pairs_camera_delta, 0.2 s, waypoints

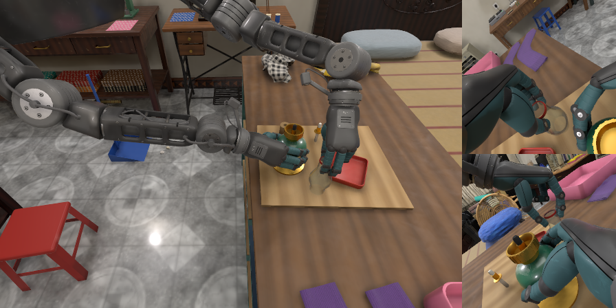R 160 -24 672, 69 -9 72, 64 53 -56, 74, tips 15 1 125, 21 90 126, 4 90 126, -12 86 122. L 221 23 586, 3 71 71, 11 -70 70, 24, tips 15 -26 124, 23 -65 125, 6 -64 125, -10 -43 55. Base. Camera 541, -2 -71 -70

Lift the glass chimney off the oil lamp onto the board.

R: position x=+0 y=+0 z=-1 grip=-15 thumb thumb_x=+1 thumb_y=+25 thumb_z=-1 index index_x=+0 index_y=-13 index_z=+0 middle middle_x=+0 middle_y=-8 middle_z=-1 ring ring_x=+0 ring_y=+1 ring_z=+0 | L: position x=+1 y=-1 z=-1 rotation rx=+0.0 ry=-0.1 rz=-0.1 grip=-15 thumb thumb_x=+0 thumb_y=-6 thumb_z=-1 index index_x=+0 index_y=+3 index_z=-1 middle middle_x=+0 middle_y=+3 middle_z=-1 ring ring_x=+0 ring_y=+0 ring_z=+0 | base forward=+0 left=+0 turn_left=+0.0
